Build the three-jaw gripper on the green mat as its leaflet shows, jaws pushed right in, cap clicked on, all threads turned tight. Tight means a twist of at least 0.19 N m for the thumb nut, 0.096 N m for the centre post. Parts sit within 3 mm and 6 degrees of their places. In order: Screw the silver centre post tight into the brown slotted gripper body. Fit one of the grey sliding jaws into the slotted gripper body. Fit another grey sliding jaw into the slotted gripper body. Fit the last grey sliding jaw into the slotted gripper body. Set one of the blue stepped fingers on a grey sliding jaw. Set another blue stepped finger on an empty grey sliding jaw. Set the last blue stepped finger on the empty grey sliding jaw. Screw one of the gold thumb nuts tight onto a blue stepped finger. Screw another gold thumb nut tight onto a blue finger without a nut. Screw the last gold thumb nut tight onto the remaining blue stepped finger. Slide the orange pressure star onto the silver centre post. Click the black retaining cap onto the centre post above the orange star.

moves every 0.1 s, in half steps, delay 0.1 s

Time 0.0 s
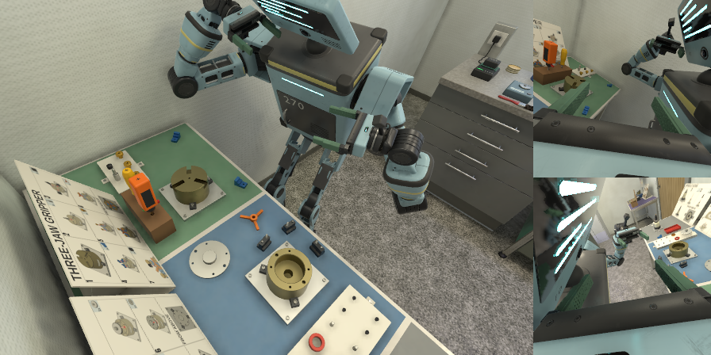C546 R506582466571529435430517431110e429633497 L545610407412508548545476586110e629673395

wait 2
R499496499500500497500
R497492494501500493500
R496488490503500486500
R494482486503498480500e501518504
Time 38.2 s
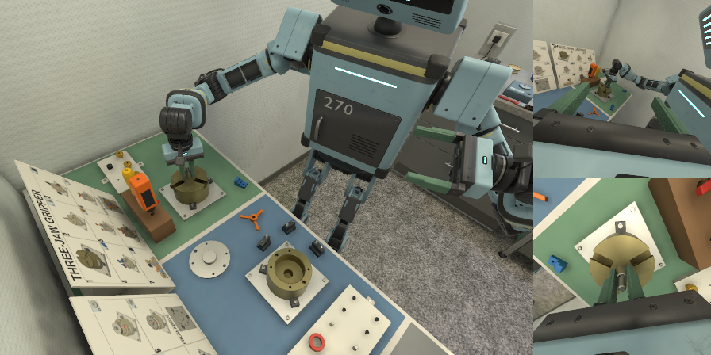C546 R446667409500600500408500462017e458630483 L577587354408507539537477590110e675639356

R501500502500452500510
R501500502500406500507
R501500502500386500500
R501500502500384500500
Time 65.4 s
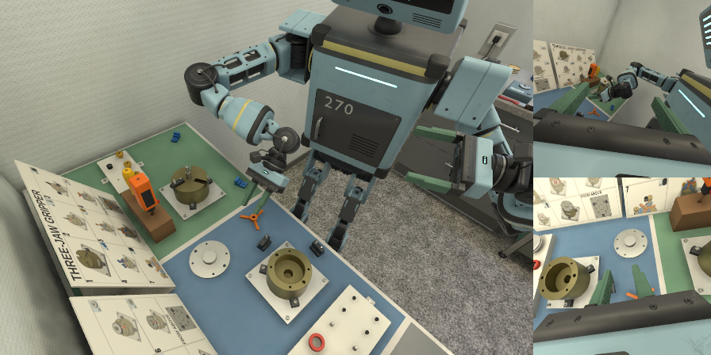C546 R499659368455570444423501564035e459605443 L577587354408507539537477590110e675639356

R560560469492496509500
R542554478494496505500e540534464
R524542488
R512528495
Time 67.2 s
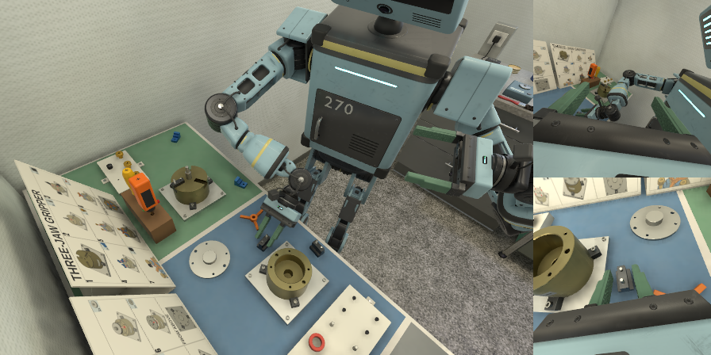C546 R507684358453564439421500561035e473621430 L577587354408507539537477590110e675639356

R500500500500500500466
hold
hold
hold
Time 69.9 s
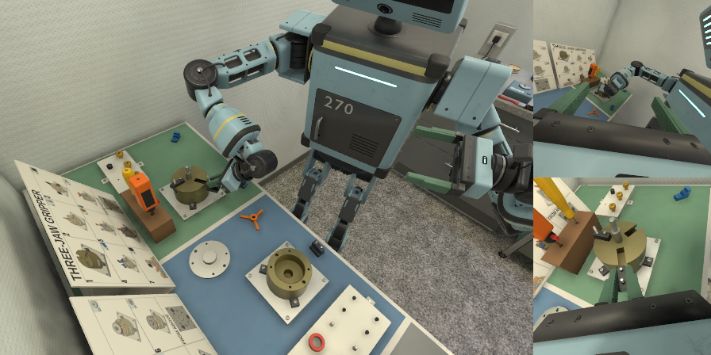C546 R464668403427564523530500596014e458603444 L577587354408507539537476590110e675639357

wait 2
R498498501
R494498505501502502500e499490498
R492498506e499484496
R491498505503500500500e499484498
R490498503e497484500
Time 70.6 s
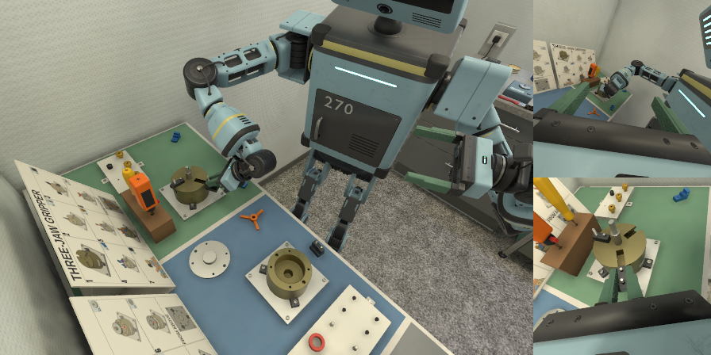C546 R463668404427564524530499595014e458601444 L577587354408507539537476590110e675639357

R488498505e497482500
R487500503e497484500
R500500500e503506500
hold
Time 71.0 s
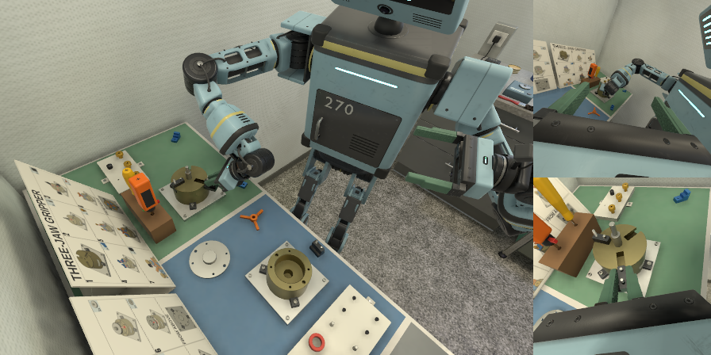C546 R463668404428565524530498595014e458598443 L578587354408507539537477590110e675639356

hold
hold
hold
hold
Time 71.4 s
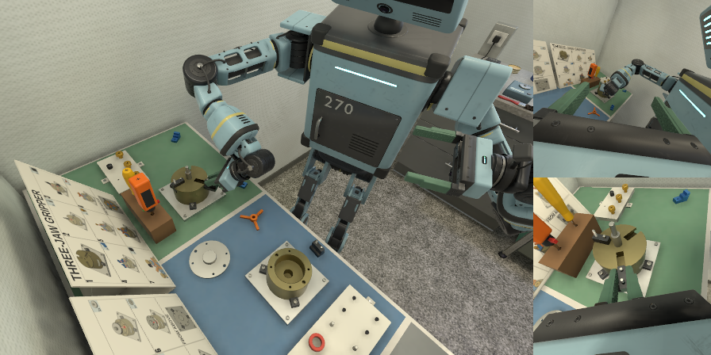C546 R463668404427564524530498595014e458599444 L577587354408507539537476590110e675639357

R502498499
R503494497e502492493
R502494499500500503500e502484490
R496496501e502484493
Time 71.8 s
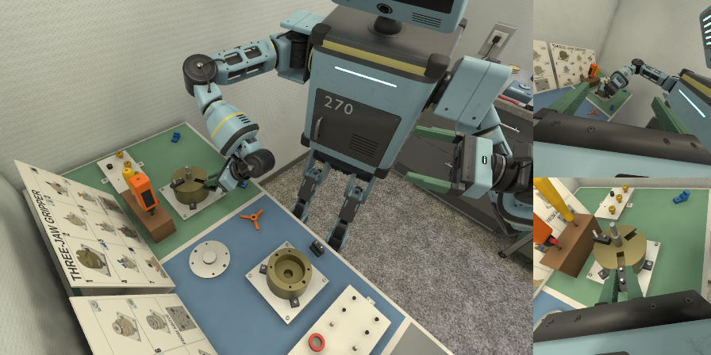C546 R463667404427564524530499595014e458599443 L577587354408507539537476590110e675639357

R491498502e499484498
R487498503e498482501
R500500500e500504500
Re500510500
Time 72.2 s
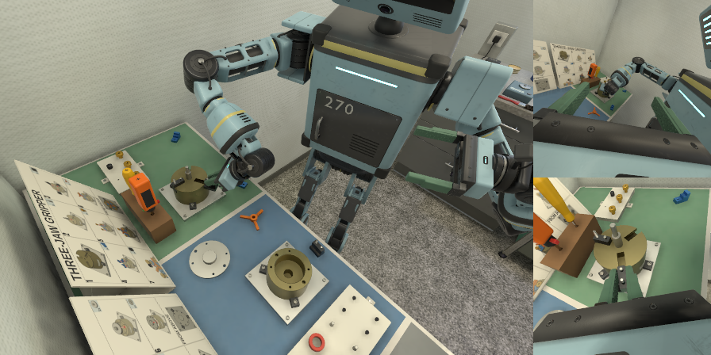C546 R463667404427564524530499595014e458595442 L578587354408507539537477590110e675639357

hold
R500498500500500500500
hold
hold
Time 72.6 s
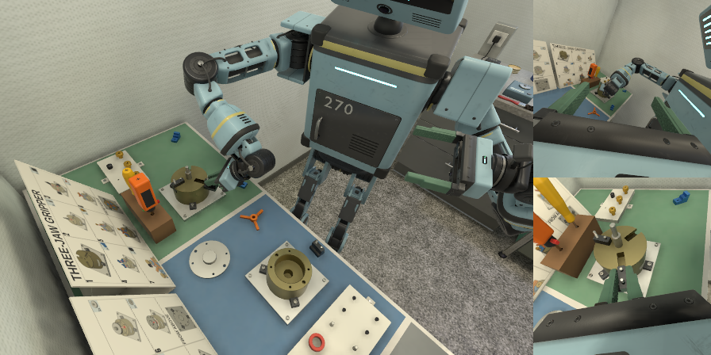C546 R463667404426563524530499595014e458597442 L577587354408507539537477590110e675639356

hold
R502502499
R502506499e504492492
R497504500e504484492
R493500501e500484497
R491500502e498490504
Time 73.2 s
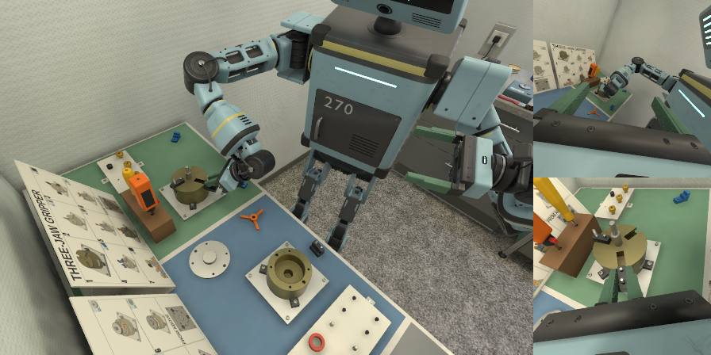C546 R462668404426563524530498595014e459595441 L577587354408507539537476590110e675639356

R490500503e497494505
R490498503
R490498503
R490498503
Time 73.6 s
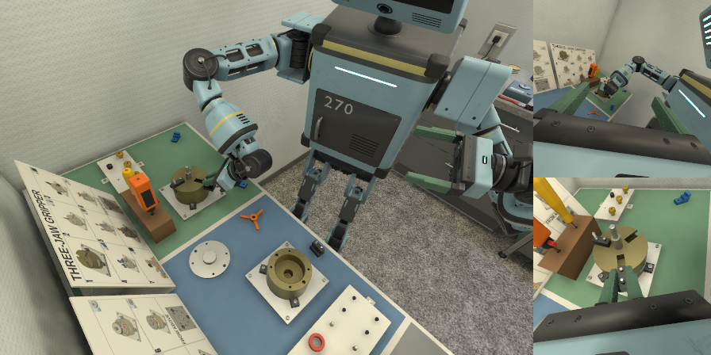C546 R460668405427563524530498595014e458594442 L577587354408507539537476590110e675639357

R490498503
R488498502
R490498503
R490498503
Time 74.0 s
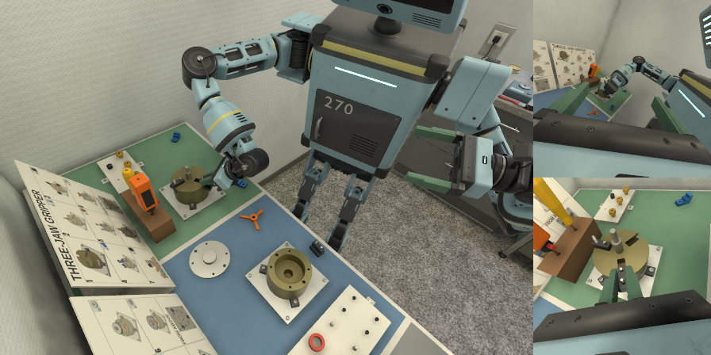C546 R458668405427564524530498595014e457594443 L577587354408507539537477590110e675639356

R490498503
R490498503
R490498503
R490498503
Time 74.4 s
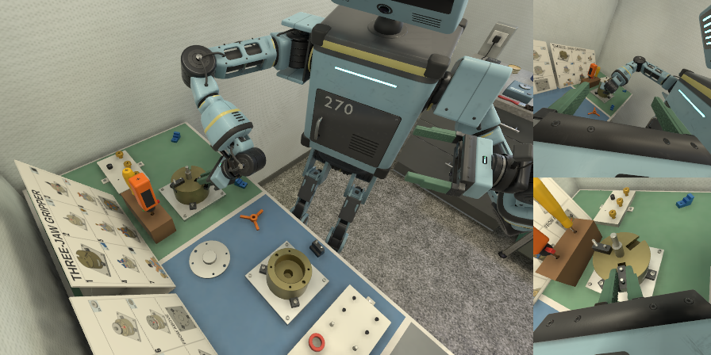C546 R456668406427564524530498595014e457593445 L577587354408507539537477590110e675639356

R491498502
R491498502
R490498503
R488498502
